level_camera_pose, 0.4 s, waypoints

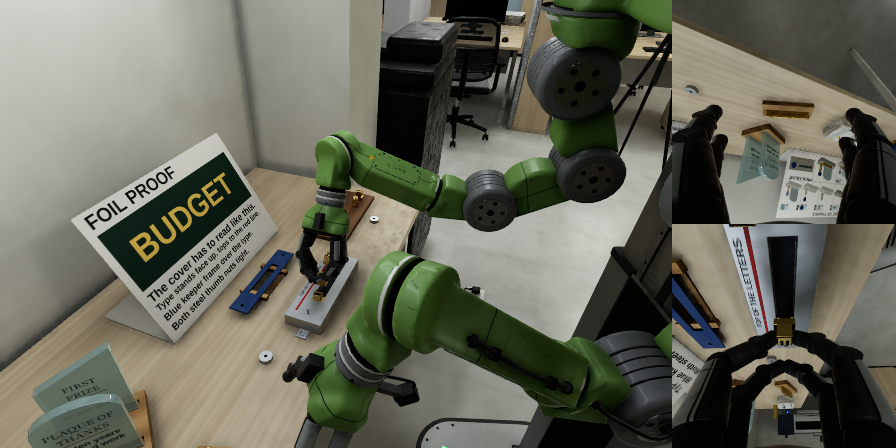R -44 569 631, -18 88 -43, 92 0 -39, 9, tips 19 -12 145, 18 14 145, -18 5 145, -18 -5 145. L -51 492 263, -47 88 -1, 1 0 -100, 126, tips 18 74 147, 18 -74 147, -18 -74 147, -18 74 147. Base. Camera 1478, -1 57 82, 100 1 0
R489642408482588457592500461009t500500500i500500500m500500500r500500500 L487623316453588499501500400126t500500500i500500500m500500500r500500500 B500500500

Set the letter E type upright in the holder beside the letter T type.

R489642407482588456592500462000t500525485i500464478m500463473r500537473
